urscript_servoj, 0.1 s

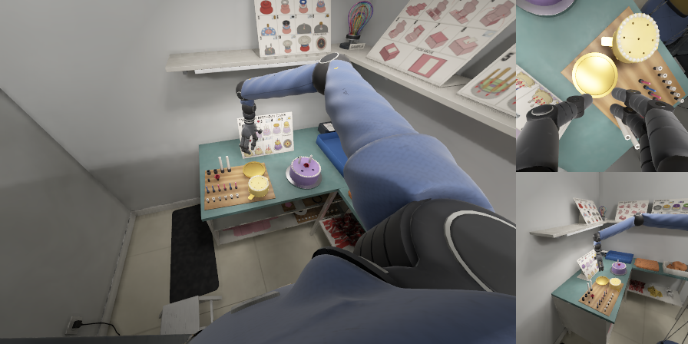R joints 95 36 -119 66 -71 20 4, 901 -405 211, -11 7 -99, -45 89 11, 30, tips 0 -27 176, 15 25 178, -15 25 178. Torso joints 914. Base. Camera 130 -47 910, 60 -32 -73, -48 -88 0
servoj([1.6547, 0.6320, -2.0734, 1.1594, -1.2324, 0.3440, 0.0674])
rq_move(205)
set_thumb([0.000, -0.027, 0.176])
set_index([0.015, 0.025, 0.178])
set_middle([-0.015, 0.025, 0.178])
set_torso([0.914])
set_base([0.000, 0.000, 0.0000])

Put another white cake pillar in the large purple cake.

servoj([1.6291, 0.5280, -2.0527, 1.0719, -1.2407, 0.3575, 0.0815])
